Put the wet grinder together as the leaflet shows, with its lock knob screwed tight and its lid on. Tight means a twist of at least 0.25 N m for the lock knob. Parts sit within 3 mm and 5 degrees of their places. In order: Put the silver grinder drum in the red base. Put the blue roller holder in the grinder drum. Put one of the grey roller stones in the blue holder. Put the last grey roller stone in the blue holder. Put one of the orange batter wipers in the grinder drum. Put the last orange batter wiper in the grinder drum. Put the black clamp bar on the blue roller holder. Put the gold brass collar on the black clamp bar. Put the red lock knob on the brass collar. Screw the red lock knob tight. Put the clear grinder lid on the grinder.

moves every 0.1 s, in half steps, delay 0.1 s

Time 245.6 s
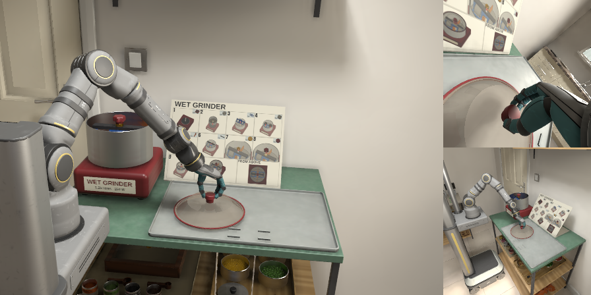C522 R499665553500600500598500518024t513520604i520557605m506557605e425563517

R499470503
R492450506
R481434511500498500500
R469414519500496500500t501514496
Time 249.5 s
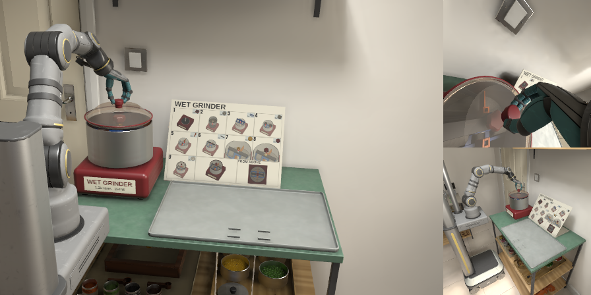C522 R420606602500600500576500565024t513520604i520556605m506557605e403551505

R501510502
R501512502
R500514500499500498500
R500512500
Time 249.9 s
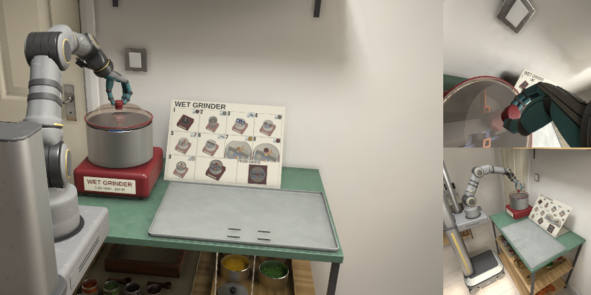C522 R420607603500600499576500565024t513520604i520556605m506557605e403551506

R502512499
R503510501
R503510501
R502510499
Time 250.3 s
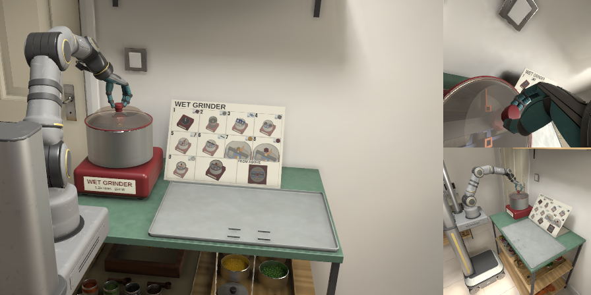C522 R420609603501600499576500565024t513520604i520556605m506557605e402551506

R502508499
hold
R501498502
R502498499
hold
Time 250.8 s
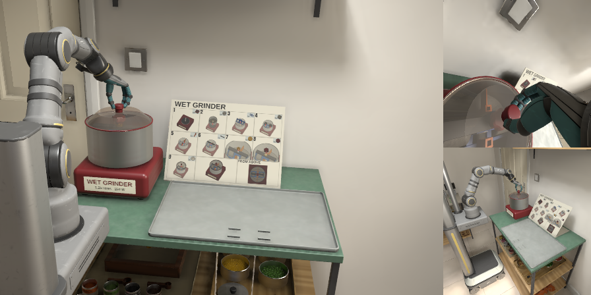C522 R420610603501600499576500565024t513520604i520557605m506557605e402551506

Rt502518494i499491498m499491496
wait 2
R501500502t502515496i499493498m500493497
Rt501506499i500497499m500497499
Rt500499500i500501500m500501500
Rt500499500i500501500m500501500
Rt500499500i500502500m500502500
R502500499t500498500i500503500m500502500
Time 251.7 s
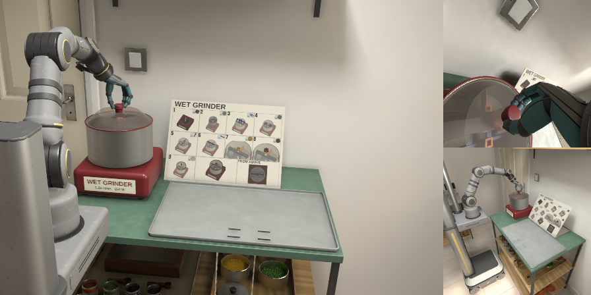C522 R420610603501600499576500565028t513518604i520558605m505559605e402551506

Rt500495500i500506500m500506500
Rt500493500i500507500m500507500
Rt500495500
hold
hold
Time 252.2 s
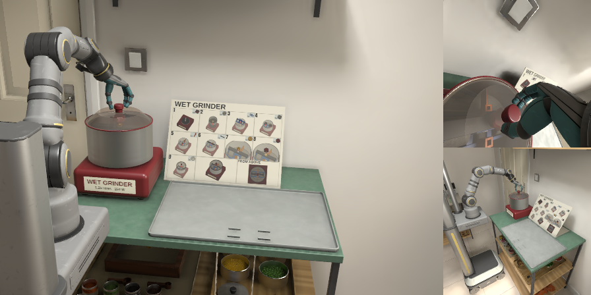C522 R420610602501600499576500565041t513512604i520566605m505566605e402551506

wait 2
R501498502
R501496502
R500492500
R502488499
R502478499
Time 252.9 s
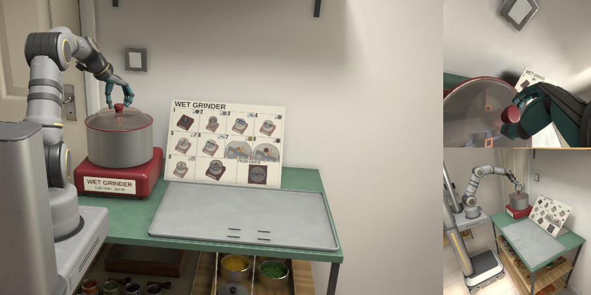C522 R420609603501600499576500565042t513512604i520566605m505566605e402551506

R502468499
R502454496
R501442487
R499436467
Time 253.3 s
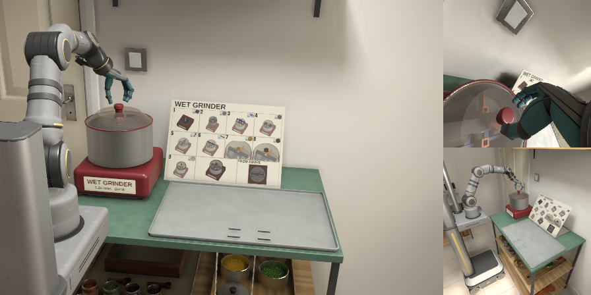C522 R420604602501600499576500565042t513512604i520566605m505566605e403551505

R496434442
R494440421
R494448407
R493458410
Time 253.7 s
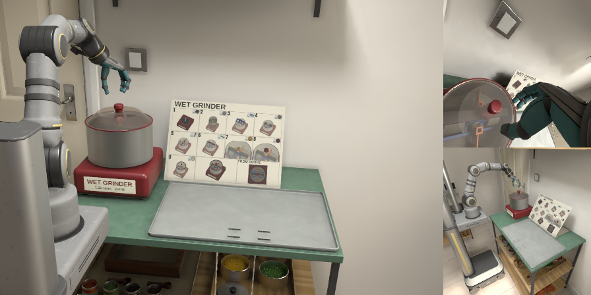C522 R419594593501600499576500565042t513512604i520566605m505566605e403547498

R493466417
R496474435
R496480449
R497486468
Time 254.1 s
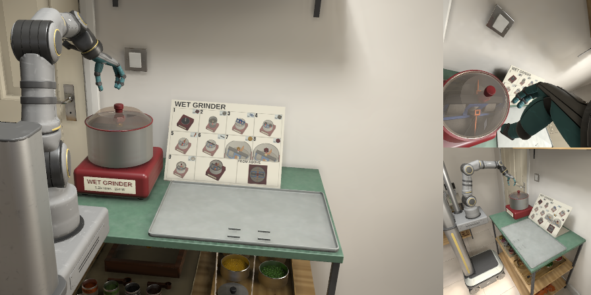C522 R418589581501600500576499565042t513512604i520566605m505566605e405542484

hold
hold
hold
hold
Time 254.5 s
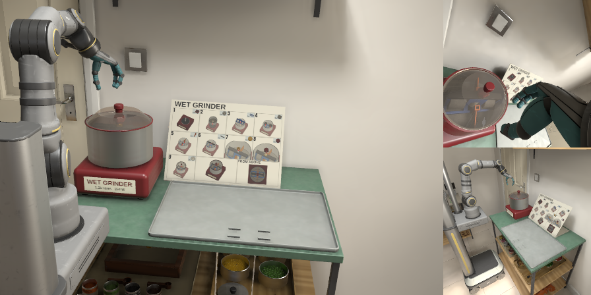C522 R417587577501600499576500565042t513512604i520566605m505566605e406542481

hold
hold
hold
hold
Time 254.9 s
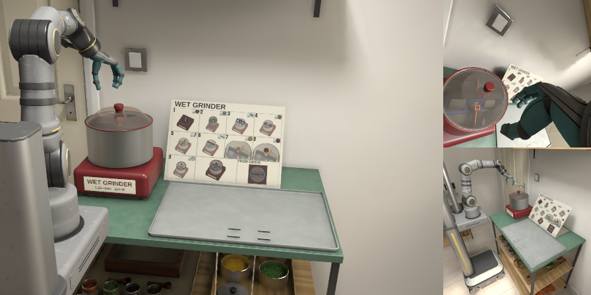C522 R417587577501600499576500565042t513512604i520566605m505566605e406542481

hold
hold
hold
hold
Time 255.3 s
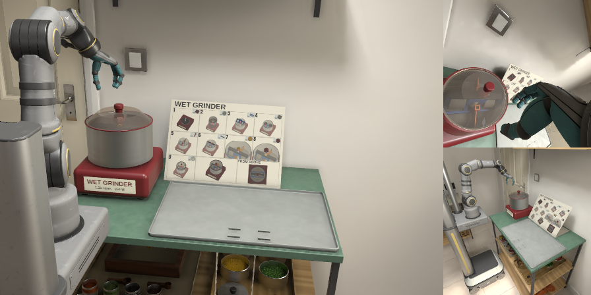C522 R417587577501600499576500565042t513512604i520566605m505566605e406542481

done
